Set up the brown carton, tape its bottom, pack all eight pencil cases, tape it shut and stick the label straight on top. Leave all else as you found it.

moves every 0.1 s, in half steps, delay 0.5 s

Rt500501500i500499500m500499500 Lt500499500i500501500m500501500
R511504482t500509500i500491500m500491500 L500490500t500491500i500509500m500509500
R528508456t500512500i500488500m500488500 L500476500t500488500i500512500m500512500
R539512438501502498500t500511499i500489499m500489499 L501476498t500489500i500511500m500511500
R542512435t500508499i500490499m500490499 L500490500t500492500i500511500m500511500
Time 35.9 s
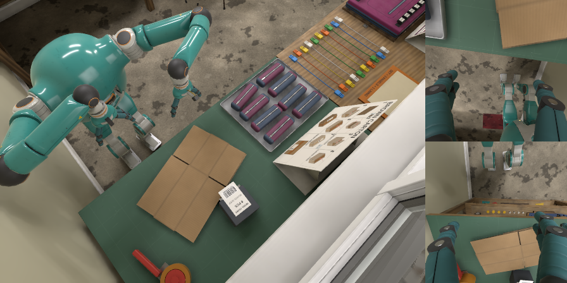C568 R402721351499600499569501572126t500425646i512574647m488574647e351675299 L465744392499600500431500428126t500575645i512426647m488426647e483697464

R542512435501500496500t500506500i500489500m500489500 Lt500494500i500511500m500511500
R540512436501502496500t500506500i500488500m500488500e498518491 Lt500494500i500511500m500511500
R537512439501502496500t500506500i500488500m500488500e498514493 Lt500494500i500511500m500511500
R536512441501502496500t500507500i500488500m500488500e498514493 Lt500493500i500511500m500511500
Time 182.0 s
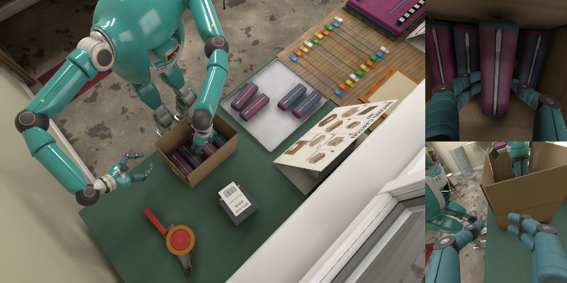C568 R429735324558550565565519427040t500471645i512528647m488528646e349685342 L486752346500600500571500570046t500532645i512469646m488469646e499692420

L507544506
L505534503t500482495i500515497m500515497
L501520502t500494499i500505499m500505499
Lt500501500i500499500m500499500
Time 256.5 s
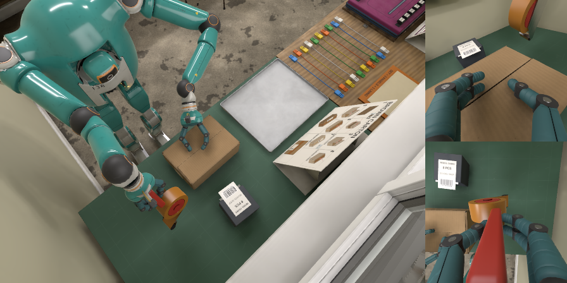C568 R449707283518597487431503428016t500483645i512516646m488516646e394683341 L478743342516550415402518493039t500529645i512472646m488473647e492703462

R514468502e489450487 Lm500498500
R509478504501496498500e489466489
R505486503e487486488
R501496504e484502483
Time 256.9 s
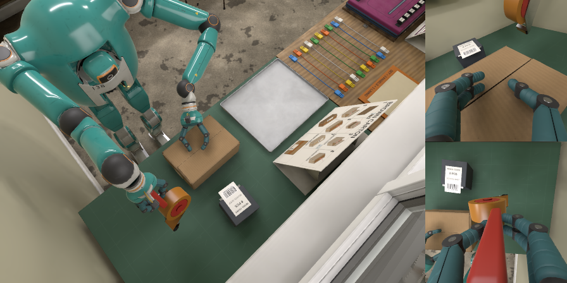C568 R453699282519597487432503427016t500483645i512516646m488516646e392673335 L478744342516550415402518492039t500529645i512472646m488473647e492703462

R497508505e479520478
R490512506501500498500e472528472 Lm500499501
R486520505501502498500e467532469
R482522504501504498500e465530468
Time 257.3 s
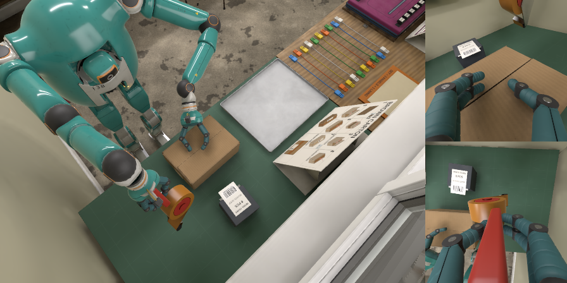C568 R456693282518598488434503425016t500483645i512516646m488516646e389662332 L478744342516549415402518493039t500529645i512472646m488472646e492703462

R481526501502504499500e465526470 Lt500503501
R481522501502504499500e466518472
R482518499500504500500e469514477
R488510499500504500500e477508484
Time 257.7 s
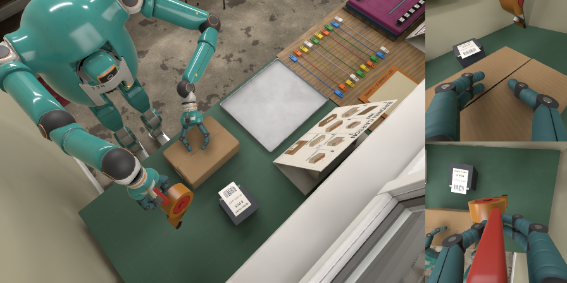C568 R455694283519597487434503425016t500483645i512516646m488516646e385665327 L478744342516549415402518493039t500529645i512472646m488472646e492702462

R492506498e488504491
R498500499e495502497
Re498498499
hold
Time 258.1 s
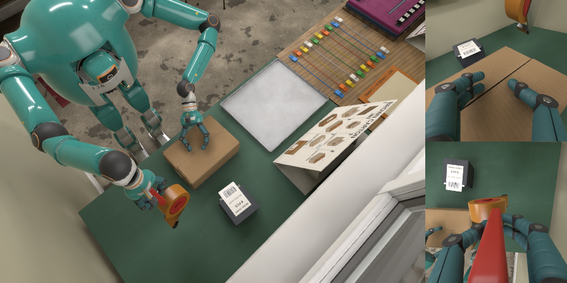C568 R451700284518597487432503427016t500483645i512516646m488516646e377671321 L477743342516550415402518493039t500529645i512472646m488472647e492702462

hold
hold
R499498498 L501512498
R493498496 L497512495 B500502501
